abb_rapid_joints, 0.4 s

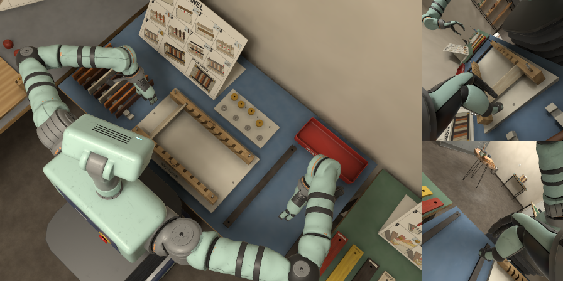R joints 91 89 -86 100 -120 149 -31, 362 -401 1048, 0 1 -100, -100 0 0, 35, tips 13 15 104, 18 63 105, 3 63 106. L joints 29 76 -29 126 120 -72 -21, 353 217 935, 0 -1 -100, -8 100 -1, 5, tips 13 -26 104, 13 -53 106, 6 -36 62. Torso joints 259. Base. Camera 6 -306 2305, 27 18 -95, 67 -74 5
T_ROB_R: MoveAbsJ [91.0,89.1,-86.5,99.7,-119.5,149.1,-30.7], vmax, fine, tool0;
T_ROB_R: g_MoveTo 35.0;
T_ROB_R: Set_thumb [12.7,15.5,104.4];
T_ROB_R: Set_index [17.5,62.7,104.8];
T_ROB_R: Set_middle [3.1,63.4,105.8];
T_ROB_L: MoveAbsJ [29.5,75.9,-29.3,125.8,119.5,-72.3,-20.6], vmax, fine, tool0;
T_ROB_L: g_MoveTo 5.3;
T_ROB_L: Set_thumb [12.7,-26.5,104.2];
T_ROB_L: Set_index [12.7,-52.5,105.9];
T_ROB_L: Set_middle [5.5,-36.2,61.9];
Set_torso [259.4];
Set_base [0.0,0.0,0.0];

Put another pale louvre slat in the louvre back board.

T_ROB_R: MoveAbsJ [91.1,89.0,-86.5,99.7,-119.6,149.1,-30.7], vmax, fine, tool0;
T_ROB_R: g_MoveTo 35.5;
T_ROB_R: Set_thumb [12.4,15.1,104.5];
T_ROB_R: Set_middle [3.1,63.5,105.7];
T_ROB_L: MoveAbsJ [15.6,86.2,-18.7,116.2,137.1,-75.9,-44.3], vmax, fine, tool0;
T_ROB_L: g_MoveTo 5.4;
T_ROB_L: Set_thumb [12.6,-26.4,104.2];
T_ROB_L: Set_index [12.4,-52.5,105.8];
T_ROB_L: Set_middle [5.5,-36.5,61.4];
